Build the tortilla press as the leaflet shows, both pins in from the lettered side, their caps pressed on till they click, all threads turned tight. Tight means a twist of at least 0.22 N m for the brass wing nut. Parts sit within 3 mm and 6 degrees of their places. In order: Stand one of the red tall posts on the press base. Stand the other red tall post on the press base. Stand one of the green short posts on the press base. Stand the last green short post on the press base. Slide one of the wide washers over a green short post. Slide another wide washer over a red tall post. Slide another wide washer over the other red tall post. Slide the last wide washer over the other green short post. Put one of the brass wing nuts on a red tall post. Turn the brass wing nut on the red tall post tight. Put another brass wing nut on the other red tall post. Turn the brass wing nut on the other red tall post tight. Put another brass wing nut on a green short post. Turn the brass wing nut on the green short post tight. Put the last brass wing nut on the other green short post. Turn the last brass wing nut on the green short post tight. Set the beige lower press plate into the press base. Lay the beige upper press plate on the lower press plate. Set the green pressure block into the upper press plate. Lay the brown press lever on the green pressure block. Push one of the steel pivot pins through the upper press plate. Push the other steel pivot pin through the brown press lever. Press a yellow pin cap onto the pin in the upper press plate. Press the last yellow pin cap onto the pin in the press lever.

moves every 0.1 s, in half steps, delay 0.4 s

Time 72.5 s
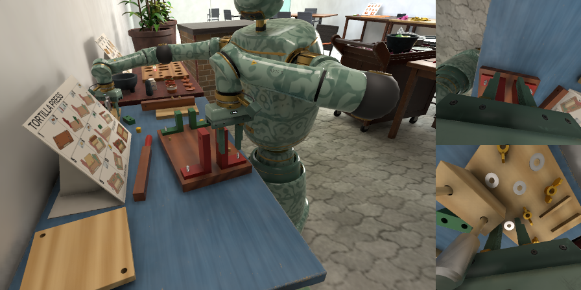C531 R371616524500600499403500524025e433555562 L503586393501600500407500462036e570542368

hold
R500502500500500500497
R500502500500500500497
hold
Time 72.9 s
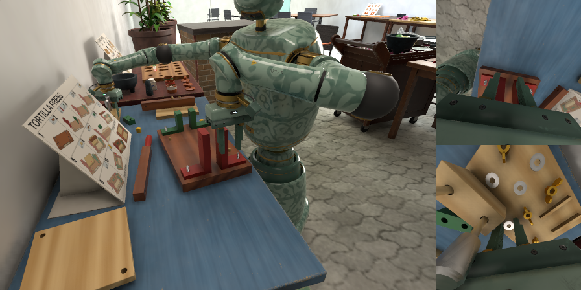C531 R372616524499600499403500524022e433555563 L503586393501600500407500462036e570542368

hold
R502492500500500500497
R502478500
R502450500
R508426499
R519404494
